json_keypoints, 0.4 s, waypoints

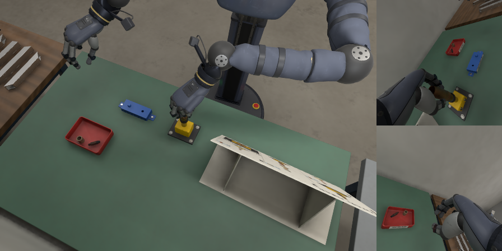R 533 -414 252, 28 -20 -94, 77 -54 34, 20, tips 16 29 124, 24 64 125, 7 64 126, -10 41 66, -22 39 60. L 537 -93 157, 0 -1 -100, -78 63 -1, 19, tips 13 -28 124, 23 -63 125, 5 -61 125, -10 -43 56, -22 -42 51. Camera 909 50 830, -43 -15 -89, -33 94 0
{"right": {"points": [499.8, -390.7, 365.1, 517.9, -403.4, 245.5, 548.7, -425.3, 259.2], "thumb": [15.6, 29.1, 123.9], "index": [23.8, 64.4, 125.4], "middle": [6.7, 64.3, 125.6], "ring": [-10.0, 40.6, 65.6], "little": [-21.6, 38.7, 59.8]}, "left": {"points": [537.0, -92.2, 276.9, 521.8, -80.9, 156.7, 552.4, -105.4, 157.0], "thumb": [13.4, -27.9, 123.7], "index": [23.3, -62.8, 125.0], "middle": [5.5, -61.4, 124.8], "ring": [-9.7, -42.7, 56.0], "little": [-21.9, -41.9, 51.0]}}

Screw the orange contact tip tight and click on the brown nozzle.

{"right": {"points": [499.7, -390.7, 365.1, 517.8, -403.3, 245.4, 548.7, -425.3, 259.2], "thumb": [15.6, 29.3, 123.9], "index": [23.2, 65.2, 125.3], "middle": [6.7, 65.0, 125.6], "ring": [-10.0, 40.6, 65.5], "little": [-21.4, 38.7, 60.0]}, "left": {"points": [535.5, -94.2, 272.7, 524.6, -88.3, 152.7, 546.0, -100.4, 152.7], "thumb": [16.7, -51.7, 115.8], "index": [21.2, -49.2, 120.0], "middle": [5.4, -51.6, 120.6], "ring": [-10.2, -42.3, 56.1], "little": [-21.3, -41.1, 51.7]}}
